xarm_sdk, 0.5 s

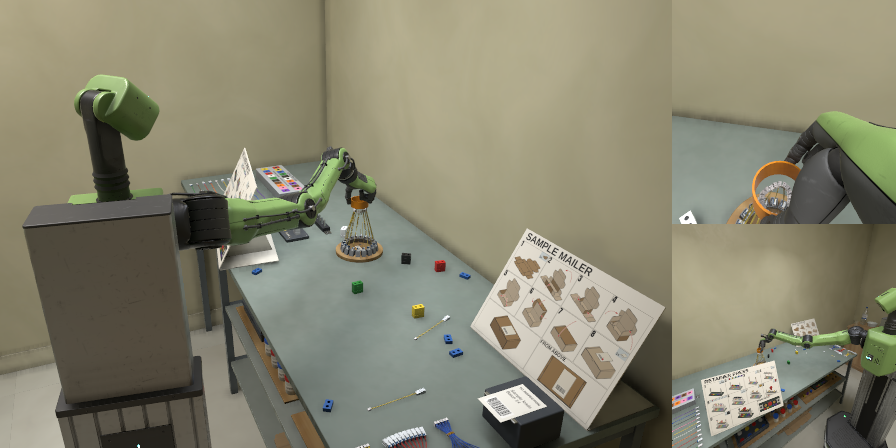R 630 -656 188, 43 3 -90, -3 -100 -4, 35, tips 15 13 124, 15 82 126, 6 44 69, -10 41 61. Base. Camera -1124 -183 913, 89 -20 -41, -22 -97 -1
arm.set_servo_cartesian([629.6, -656.4, 188.2, -177.3, -25.3, -2.9])
arm.set_gripper_position(311)
arm.move_thumb(15.1, 12.8, 124.4)
arm.move_index(14.8, 81.8, 125.7)
arm.move_middle(6.4, 43.9, 68.6)
arm.move_ring(-10.0, 41.1, 60.6)
base.move(0.0, 0.0, 0.0)

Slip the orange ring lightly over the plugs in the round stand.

arm.set_servo_cartesian([630.5, -657.1, 174.0, -177.2, -25.6, -3.0])
arm.set_gripper_position(179)
arm.move_thumb(15.3, 17.3, 124.3)
arm.move_index(15.1, 76.9, 125.6)
arm.move_middle(6.4, 43.9, 68.5)
arm.move_ring(-10.0, 41.1, 60.5)
base.move(-0.1, 0.0, 0.0)
